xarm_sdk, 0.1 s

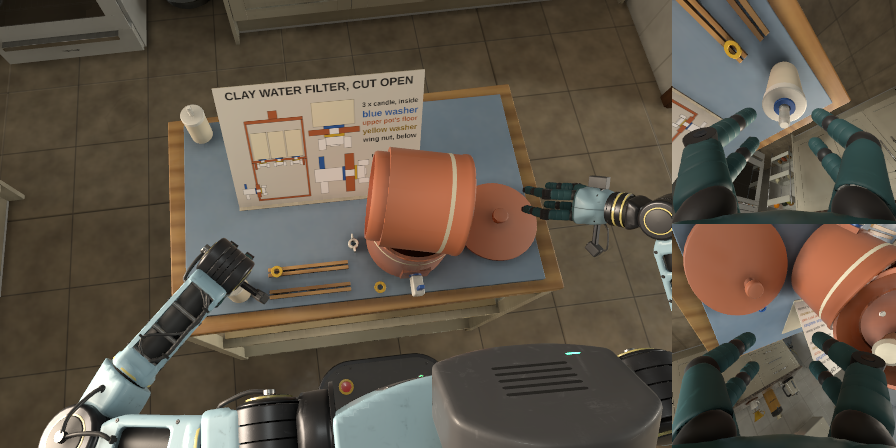R 433 -283 1027, 48 56 -67, -24 82 52, 58, tips 19 -37 131, 19 37 131, -19 37 132, -19 -37 131. L 363 350 964, 17 22 -96, -77 64 0, 57, tips 18 36 132, 19 -36 131, -19 -36 131, -19 37 131. Base. Camera 116 150 1941, 32 -3 -95, -11 -99 0
right.set_servo_cartesian([432.9, -282.9, 1026.8, 142.4, 32.1, 174.1])
right.set_gripper_position(440)
right.move_thumb(18.8, -37.0, 131.0)
right.move_index(18.6, 37.0, 131.1)
right.move_middle(-18.6, 37.3, 131.5)
right.move_ring(-18.6, -36.9, 131.1)
left.set_servo_cartesian([362.9, 350.2, 964.3, 179.8, 16.1, -129.6])
left.set_gripper_position(431)
left.move_thumb(18.3, 36.4, 131.6)
left.move_index(18.6, -36.4, 131.0)
left.move_middle(-18.6, -36.5, 131.3)
left.move_ring(-18.6, 36.7, 131.2)
base.move(0.0, 0.0, 0.0)

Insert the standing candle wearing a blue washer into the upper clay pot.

right.set_gripper_position(441)
right.move_thumb(18.8, -37.7, 131.3)
right.move_index(18.6, 37.7, 131.1)
right.move_ring(-18.6, -36.8, 131.4)
left.set_servo_cartesian([360.0, 346.7, 957.6, 179.9, 9.6, -129.6])
left.set_gripper_position(436)
left.move_thumb(18.3, 36.7, 131.6)
left.move_index(18.6, -36.8, 131.0)
left.move_middle(-18.6, -36.9, 131.4)
left.move_ring(-18.6, 37.1, 131.2)
